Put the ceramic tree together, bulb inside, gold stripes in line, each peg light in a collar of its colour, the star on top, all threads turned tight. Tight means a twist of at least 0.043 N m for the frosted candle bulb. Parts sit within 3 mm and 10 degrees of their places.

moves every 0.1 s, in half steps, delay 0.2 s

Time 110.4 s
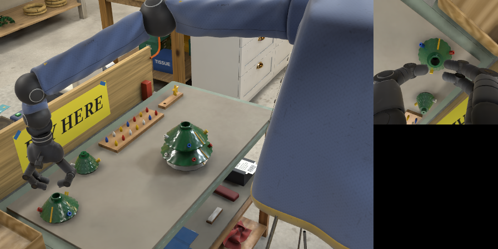C532 R386734531498600499400498504030t500473659i515526660m485526660e480612578

R501498499500500500500
hold
hold
hold
hold
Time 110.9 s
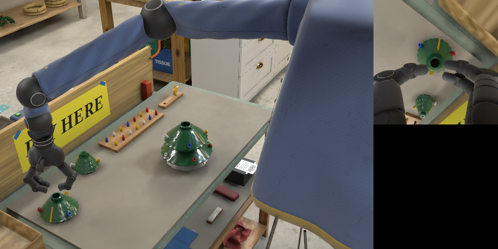C532 R386735531498600499400498504030t500473659i515526660m485526660e480613578

hold
R504518499
R507538498503502500500e497524480
R507544498
R503532497
R503522500
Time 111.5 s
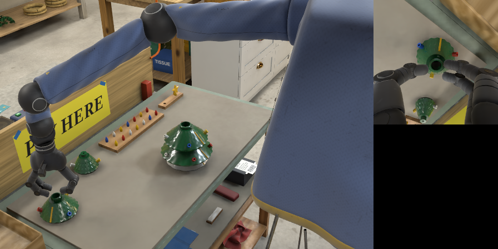C532 R387741531498600500400498505030t500473659i515526660m485526660e480616576

R501506499
hold
Rt500505500i500496500m500496500
Ri500495500
Rt500501500i500500501m500495500
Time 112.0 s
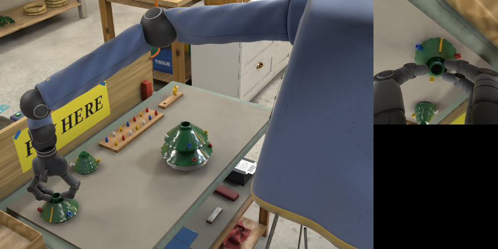C532 R387745531498600500400498505029t500474659i515525660m485525660e480618575

Rt500502498i500498499m500498499
Rt500509495i500492496m500493497
Rt500516491i500487493m500489494
Rt500512494i500490496m500491496
Rt500512495i500489496m500490496
R501494499
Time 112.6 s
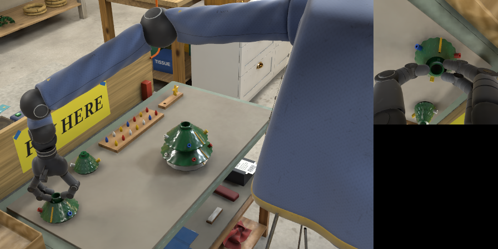C532 R387745531498600500400498505025t500476658i515524660m485523660e480618575

R501482499t500512494
R501472499i500489495m500490495
R500476497t500514493i500487494m500488494
R503488497t500513493i500488494m500489494
Rt500514493i500487494m500487494
Rt500516492i500485493m500486493
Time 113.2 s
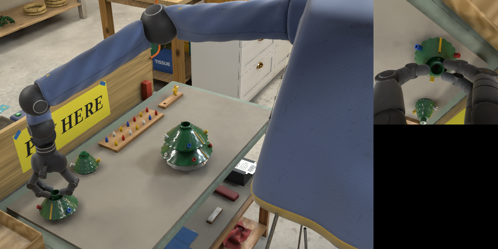C532 R387741531498600500400498505025t500476658i515524661m485523660e480616576

R501494499t500517491i500485492m500485492
R510478504500498500500
R524458512500492500500
R553448532500484500500e528458566
R580448550500476500500e544454593
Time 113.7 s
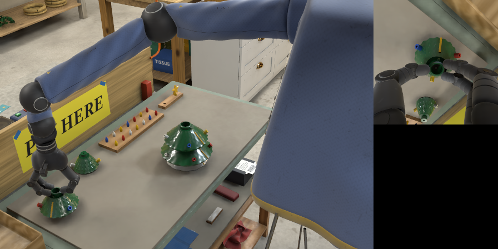C532 R389737533498600500400498502025t500476658i515524660m485523660e482613581

R597452561499470499500e554456602
R603454563497468497500e561458601
R601454565499468499500e567460598
R601454565500468497500e571458591
R603454563500468497500
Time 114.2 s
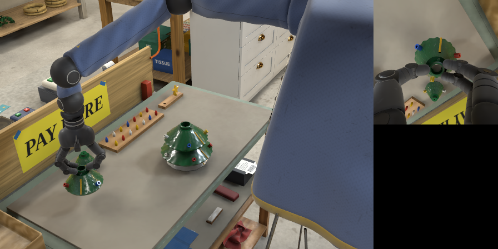C532 R413725549497600500403497476025t500476658i515524660m485523660e498600608

R603452563499468496500e581456584
R603450563499466496500e585452576
R601448562500464497500e587452571
R604452562500464497500e594460569
R600448563499466499500e601456568
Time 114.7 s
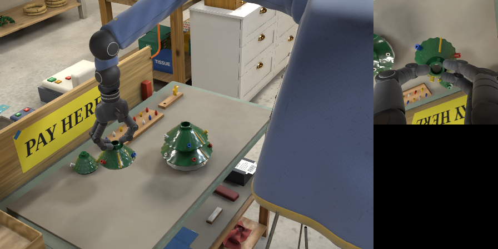C532 R441713566497600499415497448025t500476658i515524660m485523660e521588630

R603454563499466499500e606464563
R603458563500468497500e604472556
R604460565500468497500e613472553
R603464566500468497500e618476550
R606470566499470499500e624484545
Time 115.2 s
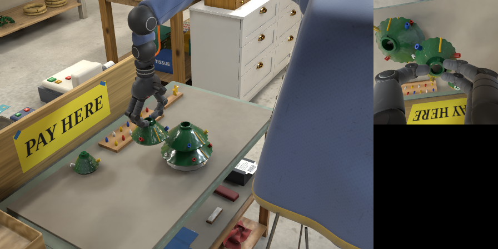C532 R468701584497600498435497424025t500476658i515524660m485523660e550577647

R601476565499472499500e624490539
R587492554500478497500e604504531
R564504540500486497500e575508520
R534522519
R510530504
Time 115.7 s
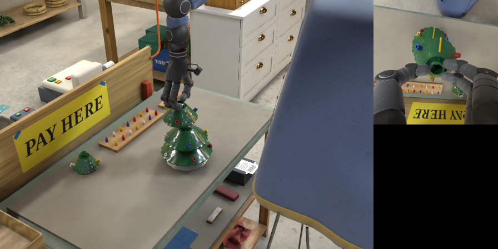C532 R492698600498600497453496412025t500476658i515524660m485523660e579575656

R501520499501500499500
R500504497
hold
hold
Rt500516492i500484492m500485491
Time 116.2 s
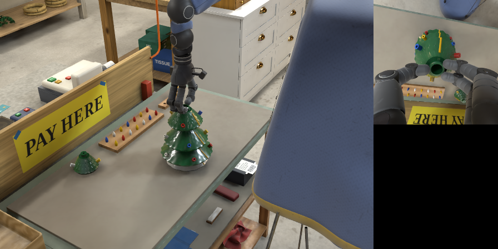C532 R493703601499600497454497411025t500476658i515524660m485523660e579578657

hold
R500496497
hold
hold
R501500496
R501504496
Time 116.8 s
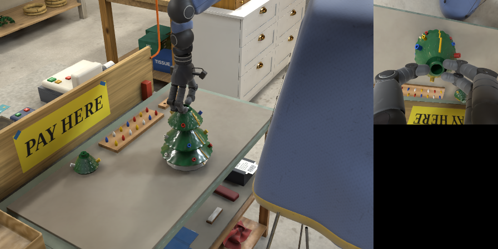C532 R493703601499600497454497411025t500476659i515524660m485523660e579578657

R501508496
R501510496
R501512496
R501512496501500501500
hold
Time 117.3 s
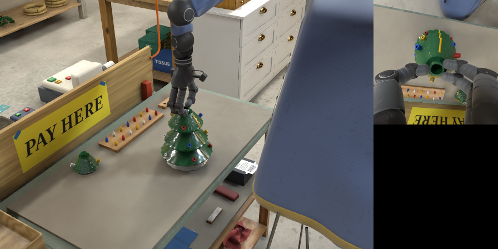C532 R493706601499600497454497411025t500476659i515524660m485523660e578580657

hold
hold
hold
R500498497501500499500
R499498496500500497500
R499498496500500497500
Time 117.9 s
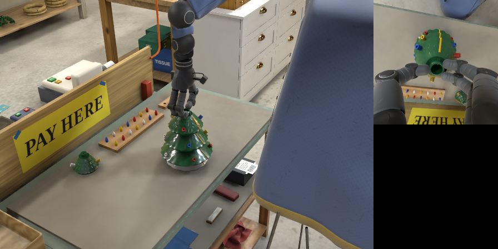C532 R493707601499600498454498411025t500476659i515524660m485523660e578581657

R501500496t500512495i500488494m500488494
Rt500504498i500496498m500496498
Rt500499500i500501500m500501500
R500498497t500498500i500502500m500502500
Rt500496500i500504500m500504500
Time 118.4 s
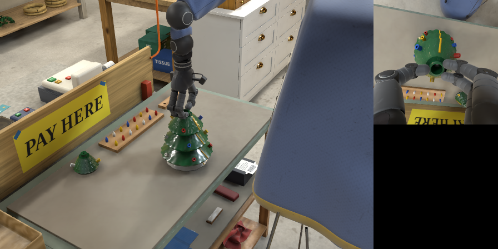C532 R493708601500600498454498411026t500475659i515524661m485523660e577581657

Rt500496500i500504500m500504500
hold
Ri500501500m500502500
hold
hold
hold
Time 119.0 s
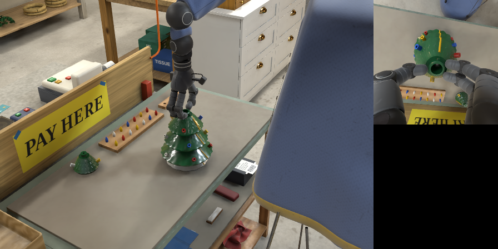C532 R493708601500600498454498411035t500471659i515529661m485528660e576581656

R500474497e510484501
R497452497500502500500t500505500i500495500m500495500
R479454496500512500500t500506500i500494500
R456470494503524500500m500495500
R424490493503538500500t500503500i500495500m500495500
R401508490503552500500t500502500e416510477
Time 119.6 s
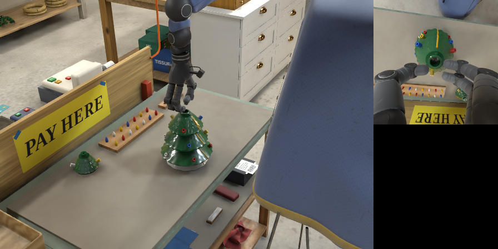C532 R489700600499600498446498416025t500476659i515524661m485524660e574576655

R389522488503560500500t500502500e405518472
R385530486503562503500t500502498i500496498m500497498e402528466
R385536483503562503500t500501500i500499500m500499500
R388540481501564504500
R388544481503566506500m500501501
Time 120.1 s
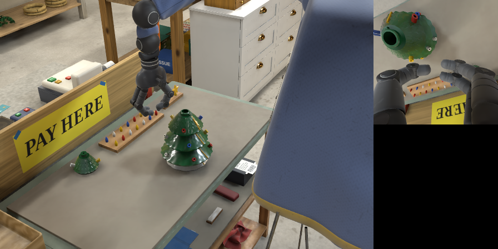C532 R456707597499600500408499460018t500478658i515519660m485519660e548581647

R388546483503568506500i500501500e410550452
R387544482503566506500
R385542483503564506500
R385542483503564506500
R385538486502562507500
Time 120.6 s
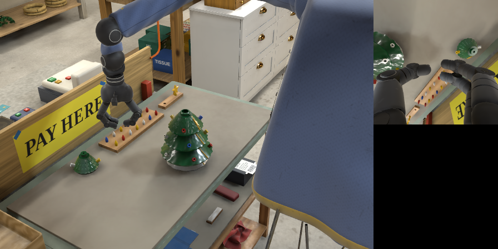C532 R429718593498600502401498515019t500478659i515520660m485520660e523595633

R389538485502558507500e420552428
R397540486503552506500
R418540487503536506500
R446538490503522506500
R476536496
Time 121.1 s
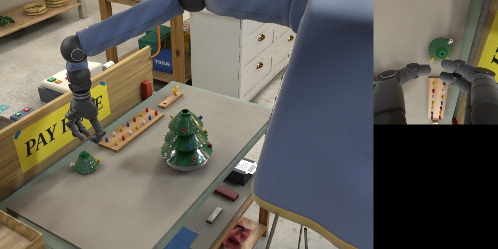C532 R400730590496600503420495560019t500478659i515520660m485520660e503608614

R493530499
R500516500
hold
R503498497
R503498497500500500500
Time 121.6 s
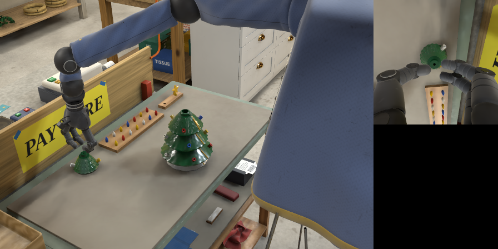C532 R397736590495600504422493563019t500478659i515520660m485520660e501613610

hold
hold
hold
R506514497
R510532496500502500500
R507538496e497524489
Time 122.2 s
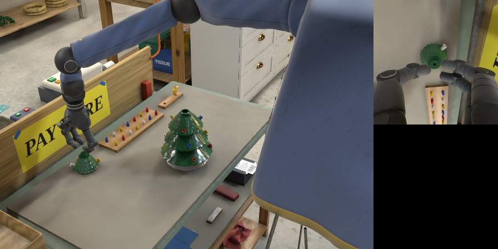C532 R398739590495600504422493563019t500478659i515520660m485520660e501614611

R503528497
R501514496
R503506497
hold
Rt500505500i500495500m500496500
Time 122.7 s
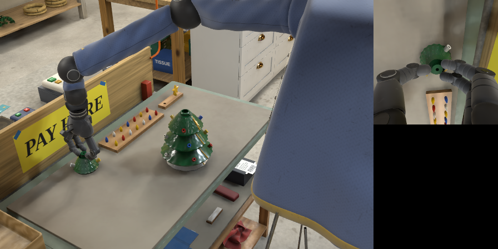C532 R398745589495600504423493563019t500478659i515520660m485520660e501617609

R500496497m500495500
Rt500505500i500500499m500495500
Rt500499499i500502499m500498499
Rt500501498i500497498
Rt500503497i500494498m500497497
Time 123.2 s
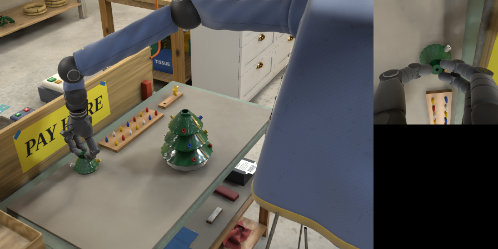C532 R398745589495600504423493563014t500481659i515519660m485517661e501617609

Rt500503498i500495499m500498498
Rt500503499m500498499
R501494499t500504498m500498499
R501482499m500497499
R501470496i500497499
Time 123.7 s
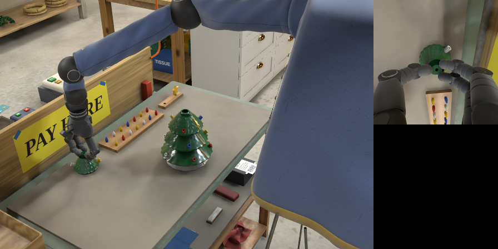C532 R398745590495600504423493563012t500481658i515516660m485516660e501617610

R501476496i500496499
R503490497t500504499m500496499
R501496499t500505498i500496498m500496498
Ri500495498
R500492497t500506498m500495498
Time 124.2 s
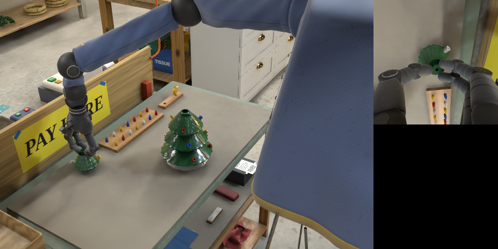C532 R398741589495600504423493563011t500482658i515516660m485516660e501615611

R508476497501490499500
R517458500501478499500i500495497
R531450502503462497500e515460522
R545454502501448496500e516454527
R548458502501440493500e522450524
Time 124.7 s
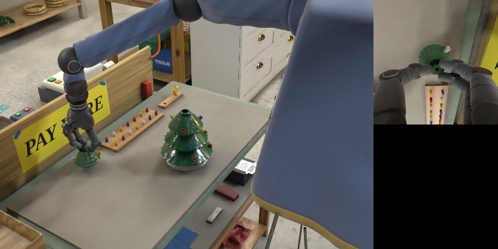C532 R402734590495600505414493550011t500482659i515516660m485516660e504609614

R548462502501438493500e519454521
R548464502501438493500e519460521
R551464505500438494500
R551464505500440494500
R554464505501440493500e522454518
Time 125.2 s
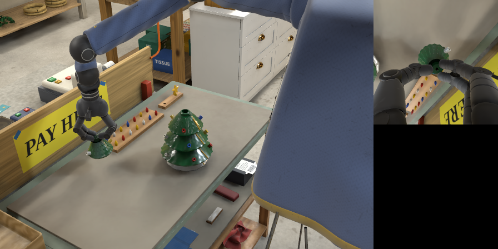C532 R415725591497600504400497495010t500483659i515516660m485516661e511596623

R552464503501440493500e523448517
R551462502498440493500e521456515
R550462503498438493500e526456517
R548462502498438493500e523458514
R548466502498440493500e526460514
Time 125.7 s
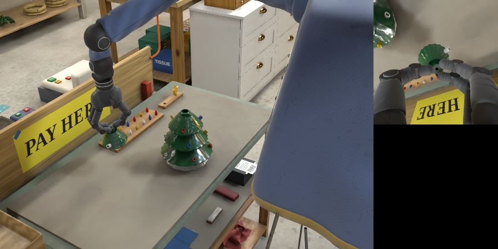C532 R429716593499600504419502442010t500483659i515516660m485516661e519582629

R545462505498440493500e523458511
R545466502498440493500e521464510
R544464501497440494500e524460510
R545464502497438494500e527458509
R545464502497438494500e524460507
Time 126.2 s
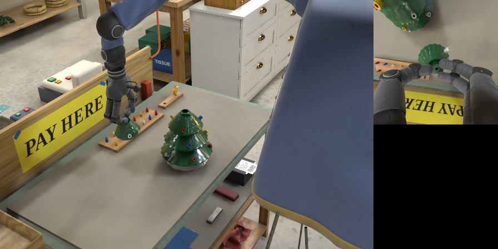C532 R441707594502600504463504407010t500483659i515516660m485516661e526570632

R545464502497440494500e524464507
R544464504497440494500e527462507
R545466502497440494500e533480515
R547466501497440494500e539496523
R548466505496438493500e539490521
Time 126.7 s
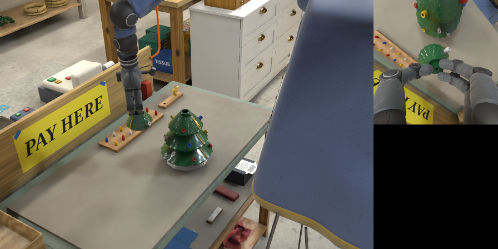C532 R455698596505600504525502403010t500483659i515516660m485516661e535560635

R548466502496438493500e533476512
R551468502496440493500e533470509
R551466502496440496500e537468508
R554470502494440494500e538470509
R555470503494438494500e540478511
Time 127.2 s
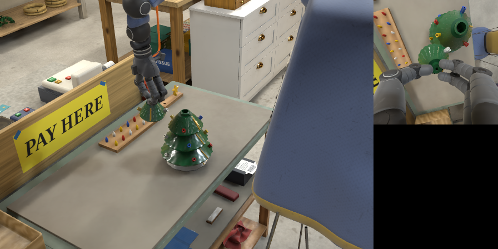C532 R467691598507600503570498428010t500483659i515516660m485516661e546553639

R555472503494438494500e547504523
R557476505494440494500e551510527
R559480505494440494500t500504498i500494497
R561482503494442494500
R558490500494452494500
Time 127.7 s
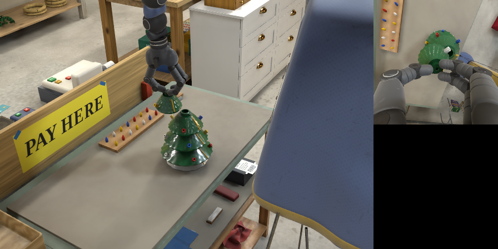C532 R482685600510599503597491478010t500483659i515516660m485516661e558550643

R551502499496466496500
R533520501497482497500
R511530500e497518506
R500520497
R499504496
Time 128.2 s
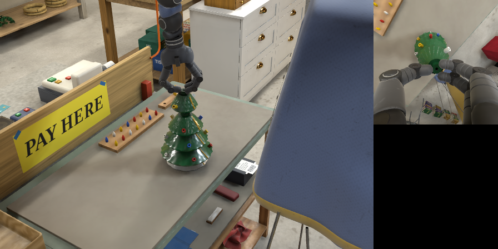C532 R493688601511599503599489505010t500482659i515516660m485515661e565551646

hold
hold
hold
hold
hold
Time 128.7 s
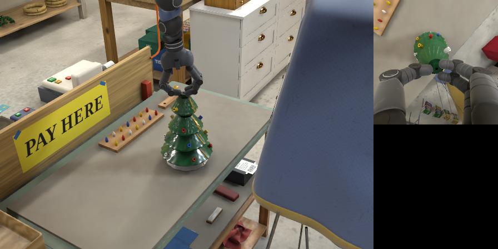C532 R493689601511599503599488505010t500482659i515516660m485515661e565551646

R500502494499490499500
R501506493494482497500
R501512493
R500516497499496499500
R500512497
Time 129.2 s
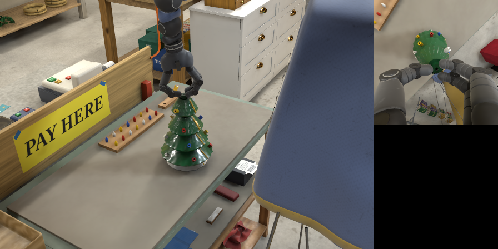C532 R493691600513599501598487513010t500482659i515516660m485515661e564552646

hold
hold
hold
R503494497
hold
R501496496500498500500
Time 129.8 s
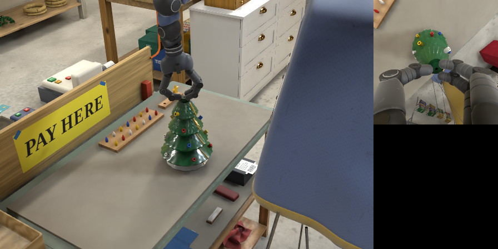C532 R493693600513599501598487513010t500482659i515516660m485515661e563554646

R501500496t500503499i500495497m500496498
Rt500501499i500498499m500499499
Rt500499500i500501500m500501500
Rt500498500i500503500m500502500
Rt500496500i500504500m500504500
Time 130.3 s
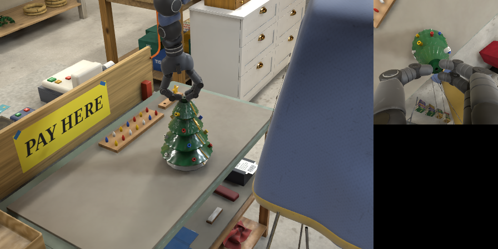C532 R493693600513599501598487514011t500482659i515516660m485516661e563554646

Rt500495500i500505500m500505500
Ri500504500m500505500
hold
hold
hold
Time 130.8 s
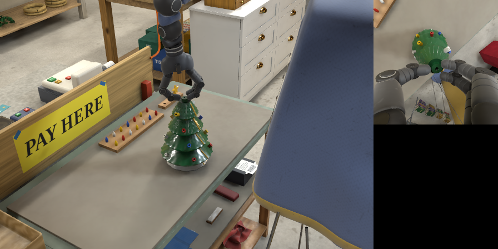C532 R493693600513599501598487514023t500476659i515522660m485522661e563554646

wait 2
R500474497
R500450497e518476498
R493444499501504501500e518470495
R483456500500510503500t500504500i500496500m500496500e510480496
R460484506500522503500t500504499i500499500m500498499
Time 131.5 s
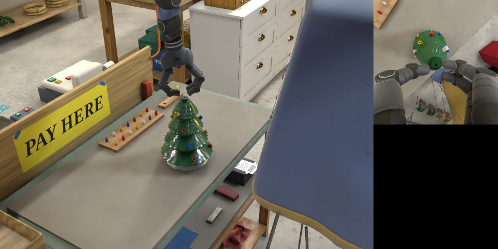C532 R492685600512599501598487513023t500476659i515522660m485522661e565549646

R438514515500536506500t500504500i500497500m500496500
R417542523502548507500t500502499i500499499m500499499
R404556527502556510500t500503499i500497499m500497499e455554501
R400564528500560511500t500499500i500499500m500499500
R400566528500560511500t500501499i500498499m500497499
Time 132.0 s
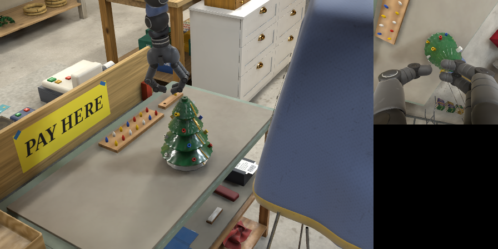C532 R472692606506600497596493473014t500482658i515518659m485518660e557556645

R404570530499564513500t500499501i500500501m500500501
R407572530497566511500
R407574530495566511500e465580499
R406576531495566511500
R406576531493564510500
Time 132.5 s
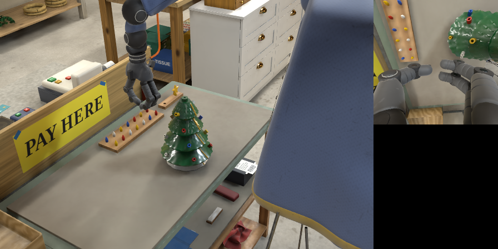C532 R448710614497600493569497428014t500481659i515518660m485517660e545575645

R407576530492562509500
R406574528490562510500
R406574528490558510500e454588475
R411572528490552507500e451588467
R421566524492544506500e451586464
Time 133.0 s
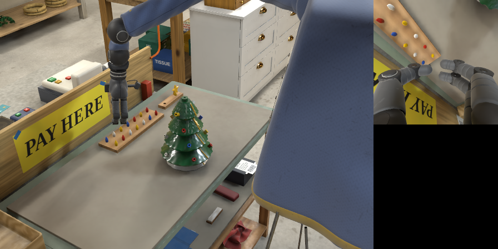C532 R422731622486598488519491402014t500481659i515518660m485518660e533598640

R445558516496530504500e460566467
R472548509499514504500
R490536502
R500530500
R501516499
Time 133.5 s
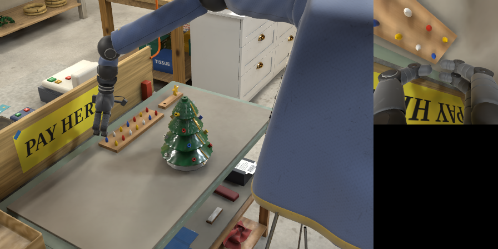C532 R409746627481597487497486401014t500481659i515518660m485518660e525613633

hold
hold
hold
hold
hold
hold
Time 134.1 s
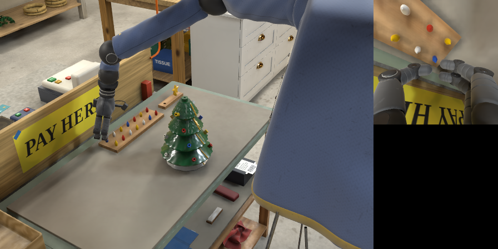C532 R409748627480597487497486401014t500481659i515518660m485518660e525614633

R501512496
R503526494501500499500
R504528496
R501520499
R503512500
Rt500504500i500496500m500495500
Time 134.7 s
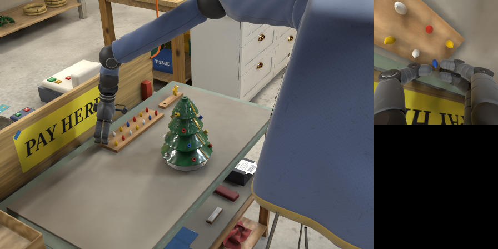C532 R409754626481597488497487401014t500481659i515518660m485518660e523618631

R503498497t500505500i500495500
Ri500495500m500494500
Rt500504500i500495500m500494500
Rt500499500i500499500m500494500
Rt500499499i500499499m500499499
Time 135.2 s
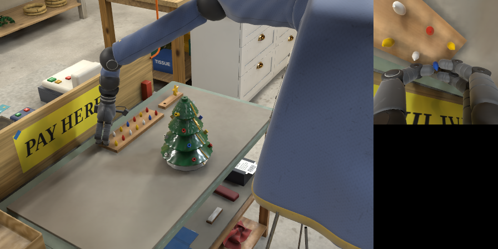C532 R409755626481597488497487401004t500486659i515514660m485511661e523619631

R501496499
R500474497t500502499i500497499m500501499
R501450499t500502500i500498500
R510438498499506501500
R523442497496514499500
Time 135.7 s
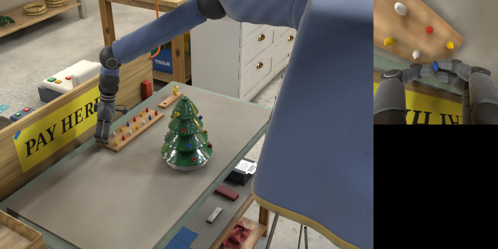C532 R409750627481597488497487401003t500485658i515513660m485510660e525616632

R548454502489530497500e549486536
R576468504482546493500
R599478510477558492500i500498499
R610482509474564489500
R615486511473566488500
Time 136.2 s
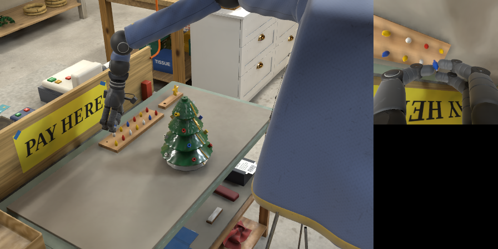C532 R424739628479596484465477409003t500486658i515513661m485510660e544612645

R613486510473564488500e619522543
R609488508471564486500e614520535
R605490507470564485500e611524527
R602494507470564482500e606522520
R603496508471564481500e604516517
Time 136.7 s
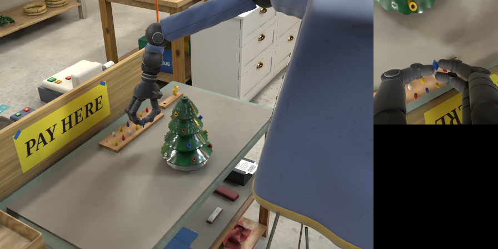C532 R454736631476593473418466454003t500486658i515513660m485510660e577617656

R603492508471562481500
R609490508470562479500
R612490508470562476500
R613492507470560476500
R606492505474552478500e599496496
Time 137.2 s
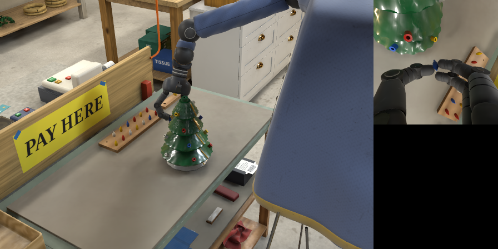C532 R482735634474589464404479516003t500486658i515513660m485510660e608620659

R595496503477544481500e583490494
R565504493483530486500
R536514482491514492500
R510518476
R498520476
